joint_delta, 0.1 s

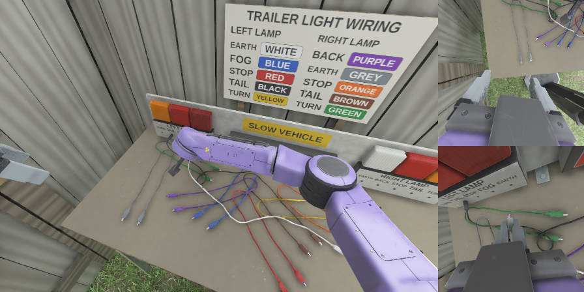R joints 82 1 89 71 27 84 -104, 609 102 82, 55 9 -83, -29 -91 -30, 11. L joints 149 103 69 122 -26 -134 43, 375 405 303, 31 -21 -93, -54 -84 0, 80. Torso joints 750. Base. Head 0 46. Camera 130 0 627, 69 1 -72, 1 -100 0

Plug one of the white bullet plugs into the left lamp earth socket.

R540376435433515638446489 L500501500501500500500500 B500500500
